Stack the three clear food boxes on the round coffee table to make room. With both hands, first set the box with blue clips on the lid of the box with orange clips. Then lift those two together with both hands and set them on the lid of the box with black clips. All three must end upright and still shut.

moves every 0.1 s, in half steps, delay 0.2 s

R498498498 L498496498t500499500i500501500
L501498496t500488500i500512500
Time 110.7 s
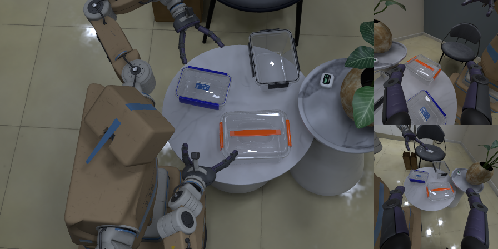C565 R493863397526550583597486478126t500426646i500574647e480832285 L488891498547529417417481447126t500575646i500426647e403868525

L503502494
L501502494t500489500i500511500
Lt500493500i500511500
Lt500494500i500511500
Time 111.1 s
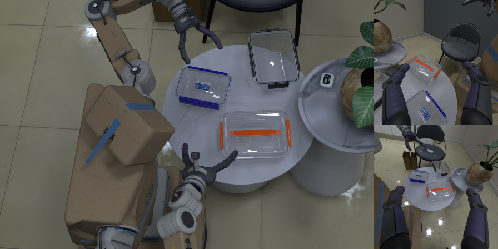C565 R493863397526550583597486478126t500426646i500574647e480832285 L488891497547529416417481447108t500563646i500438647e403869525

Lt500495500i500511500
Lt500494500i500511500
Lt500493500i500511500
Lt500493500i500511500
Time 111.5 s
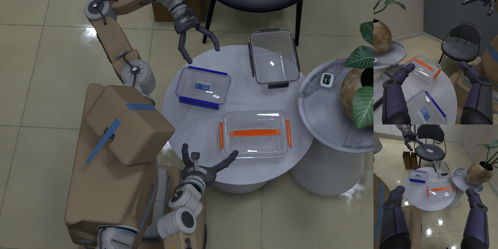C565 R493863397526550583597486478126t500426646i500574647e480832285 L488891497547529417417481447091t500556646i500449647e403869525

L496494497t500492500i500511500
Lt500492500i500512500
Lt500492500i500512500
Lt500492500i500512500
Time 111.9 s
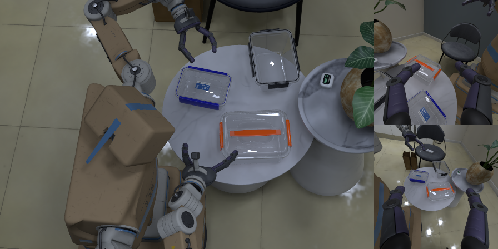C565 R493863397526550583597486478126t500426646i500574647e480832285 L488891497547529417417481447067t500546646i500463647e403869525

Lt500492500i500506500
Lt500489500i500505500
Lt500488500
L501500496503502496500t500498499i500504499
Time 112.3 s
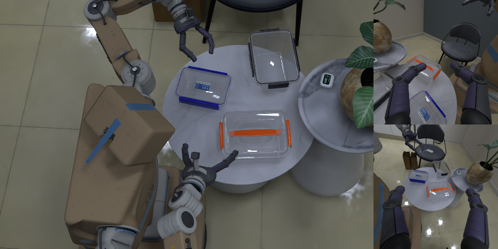C565 R493863397526550583597486478126t500426646i500574647e480832285 L488891497547529417417481447047t500536647i500473647e403869525

L505504493507504493500t500493498i500514496
L510508490510508490500t500498499i500503499
L515512486515512485500t500490498i500509497e524504513
L522518482521518477500t500498501i500493502e535506517
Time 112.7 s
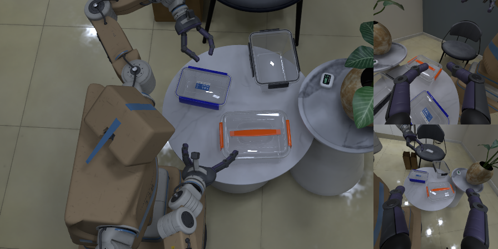C565 R493863397526550583597486478126t500426646i500574647e480832285 L490892496545530416415486449029t500528645i500482645e404869525

L527524477526522472500e539504520
L530528473531526467500e543500520
L530530469534530462500e548500517
L531534463537536456500e554500518
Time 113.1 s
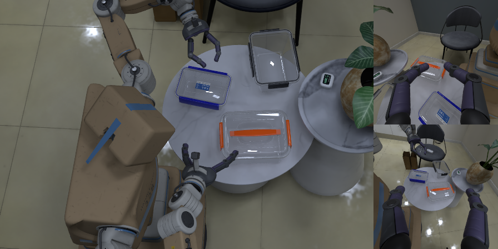C565 R493863397526550583597486478126t500426646i500574647e480832285 L494897492540536416409508460032t500525646i500477646e410870528

L532538459539542452500e562500516
L535542454543550447500e574500516
L536544452544556441500e577496514
L531544453544560439500e576492508
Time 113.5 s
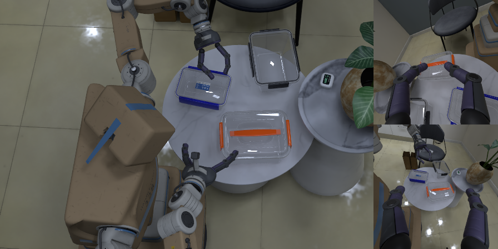C565 R493863397526550583597486478126t500426646i500574647e480831285 L503908483527549417414551502034t500526646i500475647e425870533

L530546451544568437500e584490506
L528544450545574433500e587490500
L525546452546580431500
R496496499 L525542454544588429500
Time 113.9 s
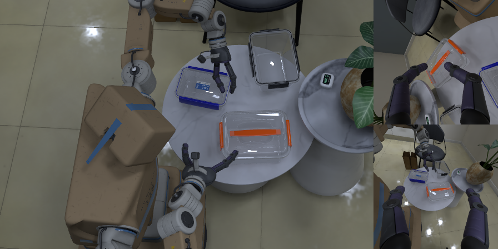C565 R493863397526550583597486478126t500426646i500574647e479832285 L509919473514565425459573555034t500526646i500475647e443868533

L521544455543592433500
L522540459543596435500e588480476
L521536463543602435500e586474467
L520532467540606438500e582470463
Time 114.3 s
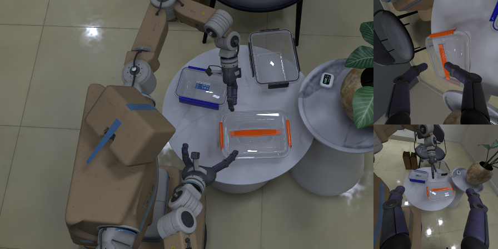C565 R493863397526550583597486478126t500426646i500574647e479831285 L514929464506581442541551576034t500526646i500475647e461865530

L520528471539604444500e577476460
L521524473539608446500e574474455
L519520477538604452500e565478455
L523516478539606454500e564474451
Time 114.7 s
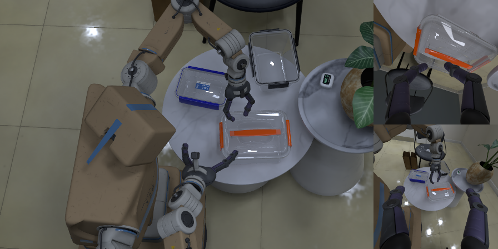C565 R493863397526550583597486478126t500426646i500574647e479831285 L519937458506593464597504525034t500526646i500475647e478859521

L522512480538602458500e557476444
L522508482537596464500e548476450
L521504484537590468500e545480447
L519500485535582474500e538476452
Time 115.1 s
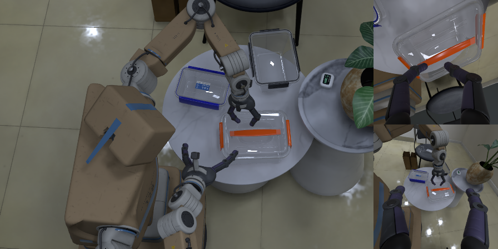C565 R493863397526550583597486478126t500426646i500574647e480832285 L524940455515597483583478449034t500526646i500475647e489854511

L517498485533576478500e533480453
L515498486530566481500e528488458
L515494486526560482500e522484461
L512496488523550486500e519490465
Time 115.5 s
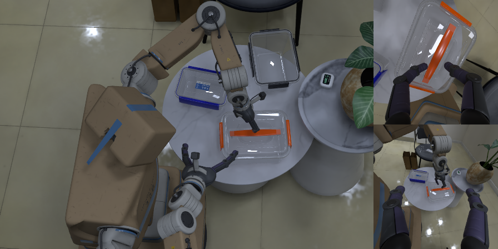C565 R493863397526550583597486478126t500426646i500574647e479831285 L529941452525597494543484411034t500526646i500475647e495850503

L510494492518538489500e513492474
L507494493516530493500e512498480
L503496494511520496500e508500487
L500496498505510497500
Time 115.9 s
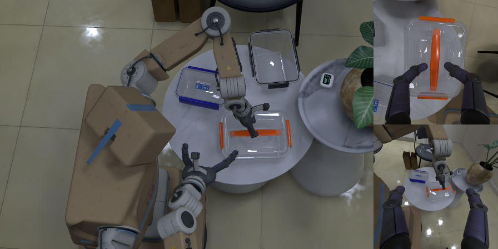C565 R493863397526550583597486478126t500426646i500574647e480831285 L532940450533594500506498400034t500526646i500475647e499847495

hold
L498498500
hold
hold
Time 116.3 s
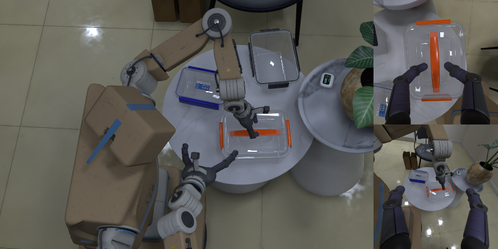C565 R493863397526550583597486478126t500426646i500574647e480831285 L532940450535594500501500400034t500526646i500475647e500847495

L498508502500498502500
L500520502
L500530502
L498536500
L498536500
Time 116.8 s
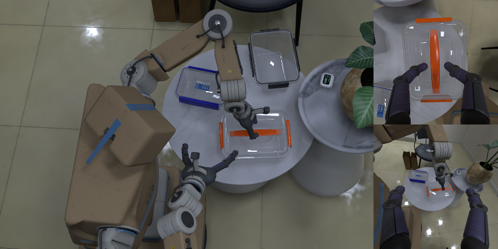C565 R493863397526550583597486478126t500426646i500574647e480831285 L532943450534594501502500400034t500526646i500475647e501850495

L498530500
L498522500
L498516500
L498508500
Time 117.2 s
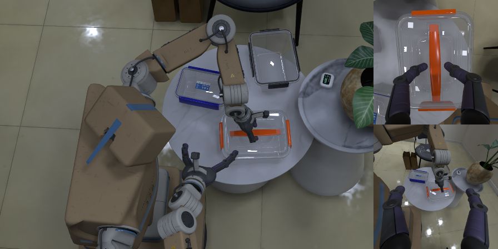C565 R493863397526550583597486478126t500426646i500574647e480831285 L532951450534594501502500400034t500526646i500475647e502855494

hold
L498498500
Lt500494500i500506500
Lt500497499i500504499
Lt500490497i500515495
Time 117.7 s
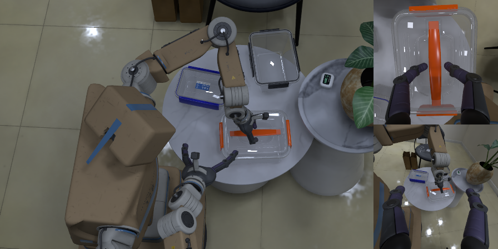C565 R493863397526550583597486478126t500426646i500574647e480831285 L532953450534594501502500400034t500526646i500475647e502857494

Lt500495500i500505500
Lt500497501i500498501
Lt500498500i500504500
Lt500489495i500518492
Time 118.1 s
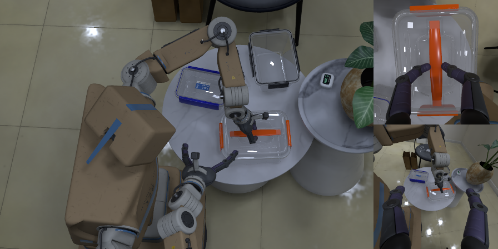C565 R493863397526550583597486478126t500426646i500574647e480831285 L532953450534594501502500400020t500519645i500482646e502857494

Lt500481491i500530485
Lt500480490i500530484
L501496496500496500500t500479490i500531484
L503496493500492500500i500530485
L504496489500486498500
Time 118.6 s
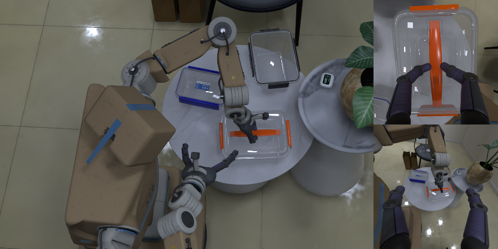C565 R493863397526550583597486478126t500426646i500574647e480831285 L532953450534594501503500400017t500517645i500484645e502857493

L504498491500482498500t500480491e514496470
L504498491500478500500
L503496493500476500500
L503496493500474500500
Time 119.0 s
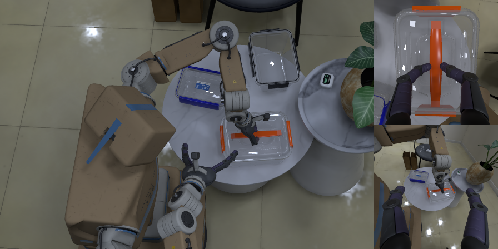C565 R493863397526550583597486478126t500426646i500574647e480831285 L533953449534594504514500401016t500517645i500484645e505856488

L503496493500474500500
L501498494502474500500
L501498494502474500500
L503496494500474500500
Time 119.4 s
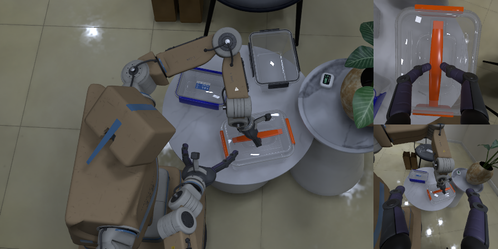C565 R493863397526550583597486478126t500426646i500574647e480831285 L535953447532594511532500405017t500517645i500484645e507856482

L503496494500474500500
L503498494500474498500
L501498494500474498500
L501496494500474500500
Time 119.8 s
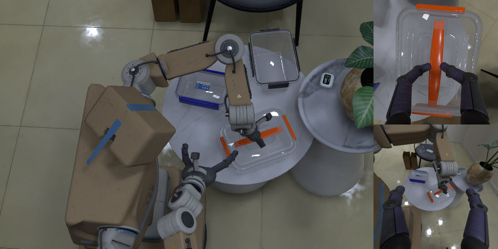C565 R493863397526550583597486478126t500426646i500574647e480831285 L535953446529594517549501413017t500517644i500483645e509857476

L501496494500474500500e504490468
L501498494500474500500
L503496494500474500500e503494472
L503498496500474500500
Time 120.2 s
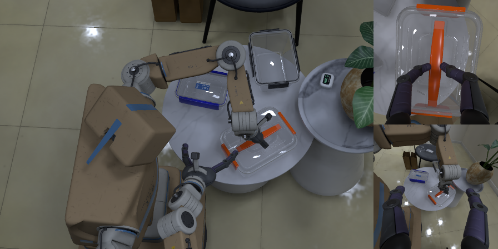C565 R493862397526550583597486478126t500426646i500574647e480830285 L536953445526594522565500424017t500517644i500483645e510856470

L503496494500474498500
L503496494500474498500
L501498494500474500500e501498472
L503496494500476500500
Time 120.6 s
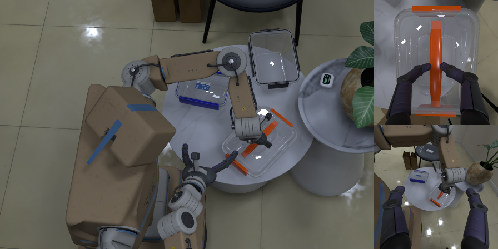C565 R493863397526550583597486478126t500426646i500574647e479831285 L537953444521594527578500437016t500517645i500484645e510856465

L505496495500476500500e501498472
L503498494500474500500
L503498494500474500500e501504474
L503498493500476500500e500500469
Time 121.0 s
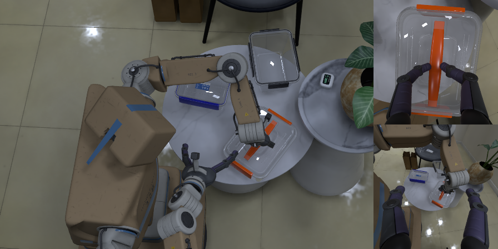C565 R493863397526550583597486478126t500426646i500574647e480831285 L538953443516594530588501453017t500517645i500483645e510856460

L505496493500480498500e499500473
L505496493498486498500
L503498493498490500500
L503496494500494500500
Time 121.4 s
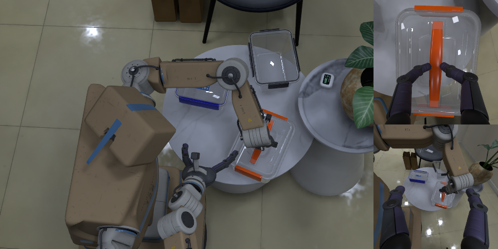C565 R493863397526550583597486478126t500426646i500574647e480831285 L538953442511594533595501468016t500517644i500484645e510856455

hold
hold
hold
Li500531484
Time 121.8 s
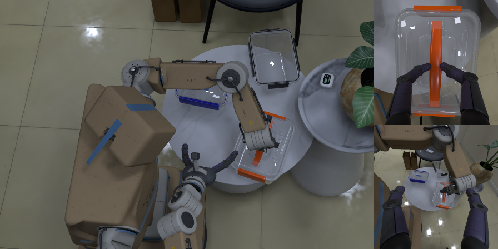C565 R493863397526550583597486478126t500426646i500574647e480831285 L539953441509594533596501471016t500517645i500484645e510856454

hold
L499498504
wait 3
Lt500490496i500517493
Lt500499500i500501500
Lt500502500i500498500
Lt500503500i500497500
hold
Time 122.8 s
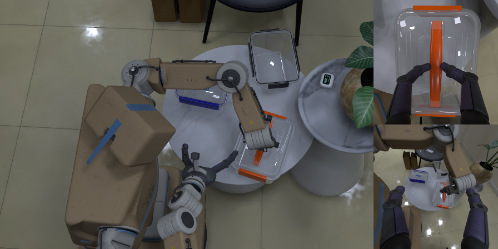C565 R493863397526550583597486478126t500426646i500574647e480831285 L539953441509594533596501471019t500518645i500483646e510856454

hold
Li500498500
Lt500502501i500497501
R498502502500502502500 Lt500503501
R499510506501506506500 L498496502
R500522510502510513500 L498492502i500498500
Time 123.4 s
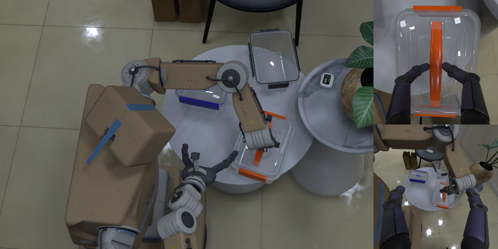C565 R493863397526550583597486478126t500426646i500574647e480831285 L539953441509594533596501471026t500521645i500479646e510856454

R501530514503516519500 L498488500
R499536514503520525500 L498484500t500501500i500499500
R499540514503520527500 L498480502
R499538516503520527500 L498480502
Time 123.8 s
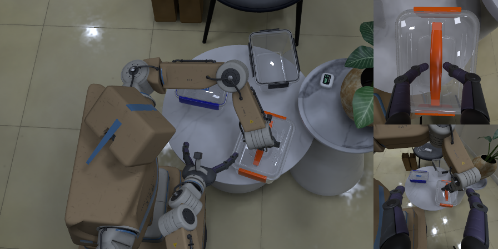C565 R493867399527551581596495471126t500426646i500574647e482831288 L539952441509594533596501471030t500523646i500477646e510855455

R499538516505522529500 L495480503
R497536514505524529500 L493482507498496500500
R498534512503522527500 L488484512496494497500e498482520
R496532511503522527500t500512500i500488500 L483486517494492497500t500512500i500488500e497480528
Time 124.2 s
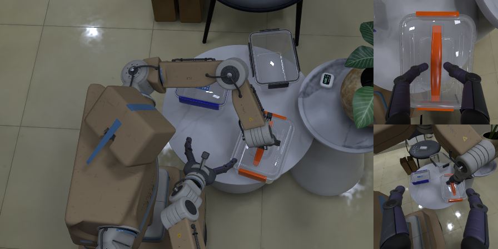C565 R494877402529555578587519455126t500426646i500574647e487833296 L539948441509594533596500471031t500524646i500477646e509852457

R496530509503522527500 L480488521494490499500t500524500i500476500
R496530509503522527500t500511500i500489500 L479490523492488499500t500534500i500465500
R496532511503522529500t500507499i500490499 L479492525491486496500t500537500i500460500
R496530511505522529500t500506500i500489500 L479492525491486496500t500529500i500469500
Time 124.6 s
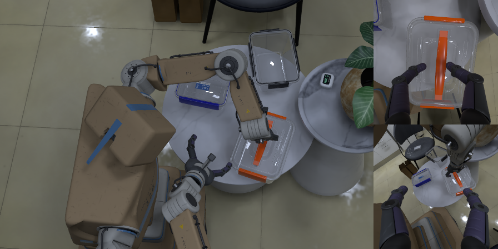C565 R493885405530559575573537442110t500436646i500563647e489834302 L536946445509595529597498478060t500540646i500463647e509848464

R496530509505522529500t500506500i500489500 L479494525491486496500t500515500i500481499
R497530507503522527500t500506500i500489500e508510520 L479494527491484496500t500506500
R497530507503524527500t500507500i500489500e506506522 L479494527491482496500t500503499
R496528509503522527500t500507500i500489500 L481496527491482496500
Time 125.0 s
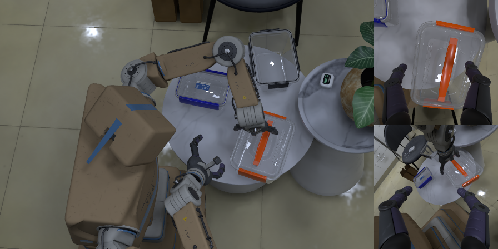C565 R493891407528563572555551434093t500443646i500553647e491836306 L532945449509597524599494487126t500573647i500427647e507847473

R494528509503522529500t500508500i500489500 L481498527489482496500t500500499
R495528507505522529500t500508500i500495500 L480498529489482494500
R495528507505522527500t500508500i500495500 L480498529489482494500
R495530505503522529500t500508500i500498500 L480498529489482494500
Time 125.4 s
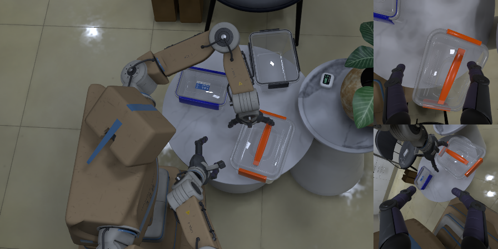C565 R493899409526568569528563428070t500453646i500539647e494839312 L528945456510598516599489503126t500575646i500426647e503848487

R495528507503522529500t500503500 L481500527489480494500
R495522505502518521500t500504499i500490498 L484500521493484497500
R496510501502508511500t500503500i500499500 L492498511496492499500
Rt500507499i500491498
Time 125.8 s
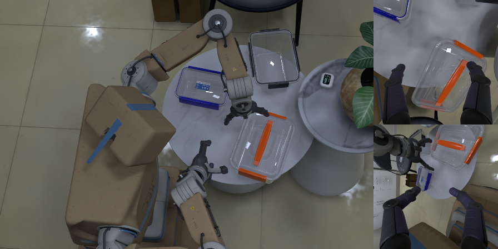C565 R492906411523571567502568427060t500460646i500536647e496843315 L524945462513599510597486518126t500574646i500426647e498849498

Rt500502500i500504500
Ri500504500
hold
hold
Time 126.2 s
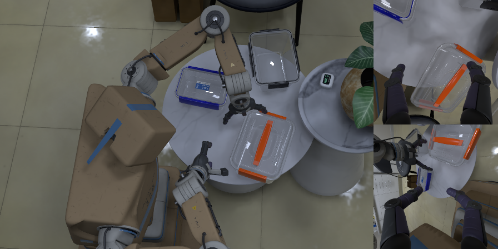C565 R492907411522571567499569427050t500465646i500531646e496844315 L524945463513599509597486519126t500574646i500426647e498849499

R496494497
hold
hold
hold
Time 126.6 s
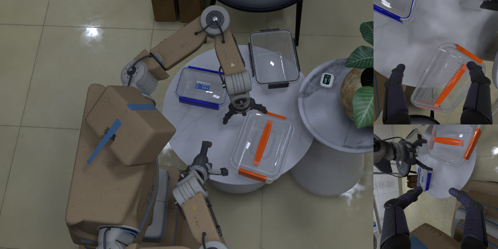C565 R492906411522571567499569427055t500464646i500536646e496843315 L524945463512599509597486519126t500574646i500426647e498849499

R496510501502510511500 L490498510495492495500
R495524505504518523500 L483500523489482494500
R492530509503522527500 L480502531487478493500
R495530507503522529500 L480502531489478492500
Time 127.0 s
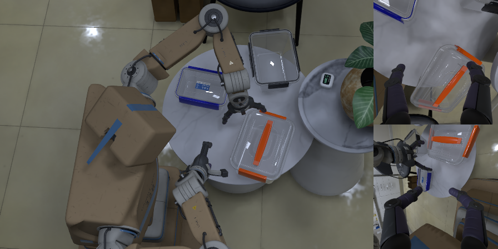C565 R491909411520572566488569429055t500464646i500536646e496846316 L522946466514599506595485526126t500574646i500426647e494851504

R493530505503522529500 L480502531489480492500
R493530505505522527500 L480504529487478493500
R493530507505522527500 L478504530485476491500
R495530507503522529500 L476504532487476492500
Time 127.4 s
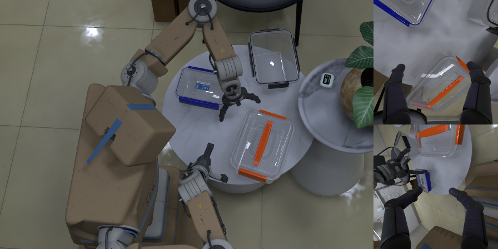C565 R490916413516574565462565434055t500464646i500536646e498853318 L518947472519598500589483543126t500574646i500426647e485854515

R493532507503522529500 L476504532487478492500
R493534507505524529500 L476504532487476492500
R493532507505522527500e502536502 L476504532485476491500
R493532505503522527500 L476506532485476491500
